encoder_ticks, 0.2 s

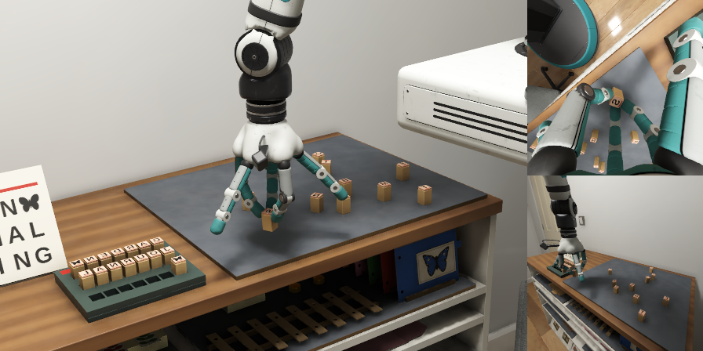R joints -34 39 122 0 19 41, 409 236 935, 0 0 -100, 99 -12 0, 17, tips 0 -18 146, 110 -36 132, 10 13 147, -9 12 146, -110 -35 132. Torso joints 840. Base. Camera -530 916 1444, 76 -54 -36, -59 -80 -4
1662,2490,3440,2049,2259,2510,17,0,-18,146,110,-36,132,10,13,147,-9,12,146,-110,-35,132,840,0,0,2048

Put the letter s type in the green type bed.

1642,2481,3417,2049,2292,2365,15,0,-18,145,109,-36,132,9,13,146,-9,12,147,-110,-36,131,840,0,0,2048
